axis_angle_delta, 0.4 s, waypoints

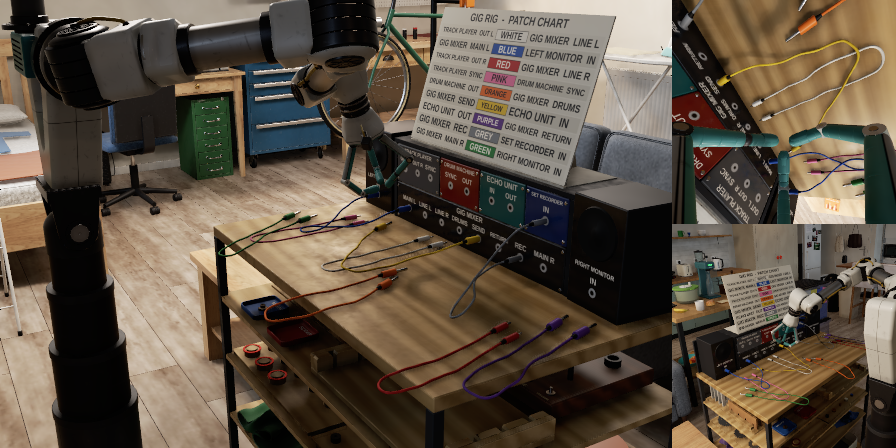R 615 -103 120, 38 9 -92, -54 83 -14, 16, tips 0 -14 167, 12 7 168, -13 7 168. Base. Camera -212 -1421 569, 45 84 -31, 88 -48 -2

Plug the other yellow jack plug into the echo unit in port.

position: 3.9 10.8 -7.7; rotation: 0.10 -0.07 0.99 9.8; gripper: 1.5; thumb: 0.0 0.0 0.1; index: 0.0 0.0 0.0; middle: 0.0 0.0 0.0
base: 0.0 0.0 0.0
